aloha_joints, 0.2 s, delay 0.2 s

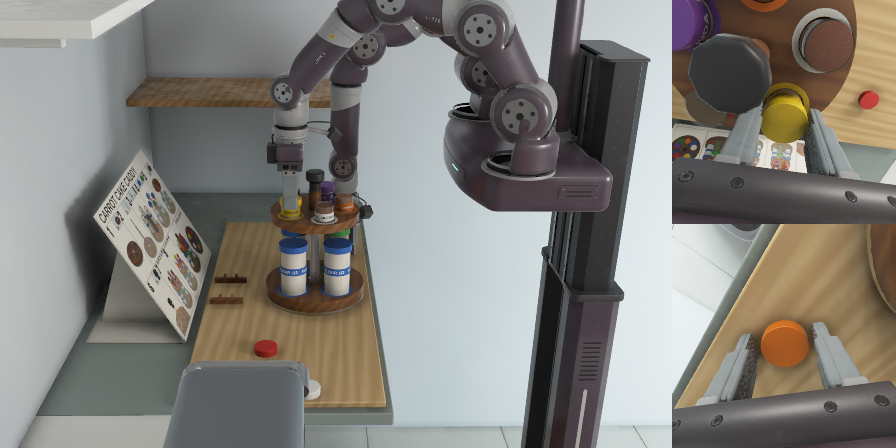R joints 0 43 59 77 2 1 42, 360 -190 24, 0 0 -100, 70 72 0, 56. L joints -21 30 33 76 0 41 20, 473 29 241, 1 0 -100, 2 100 0, 42. Torso joints 878. Base. Camera 436 1548 798, -3 -93 -37, -100 3 1
[-0.370, 0.520, 0.575, 1.330, -0.004, 0.710, 0.356, 0.45, 0.005, 0.746, 1.023, 1.349, 0.037, 0.022, 0.728, 0.59, 0.878, 0.000, 0.000, 0.000]

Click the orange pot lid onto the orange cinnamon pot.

[-0.372, 0.510, 0.573, 1.335, -0.006, 0.717, 0.359, 0.34, 0.006, 0.738, 1.036, 1.343, 0.047, 0.015, 0.715, 0.59, 0.878, 0.000, 0.000, 0.000]
